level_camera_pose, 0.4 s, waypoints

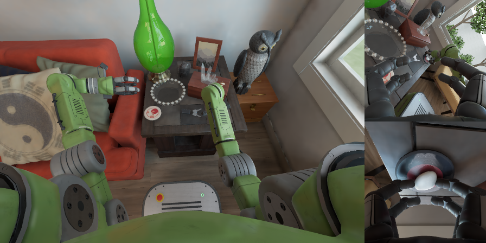R 234 681 417, 42 90 6, -15 0 99, 33, tips 18 -24 130, 18 24 131, -18 18 128, -18 -17 128. L -194 455 441, 89 34 30, 45 -75 -48, 54, tips 18 35 135, 18 -35 135, -18 -35 135, -18 35 135. Camera 1205, 0 86 51, 100 0 0
R558670354542590506485500599033t500500500i500500500m500500500r500500500 L451614360589534530545425452054t500500500i500500500m500500500r500500500

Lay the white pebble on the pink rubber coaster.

R558669354542590506485501599040t500496500i500504500m500505500r500495500 L451614360589533530544424452054m500499500r500501500
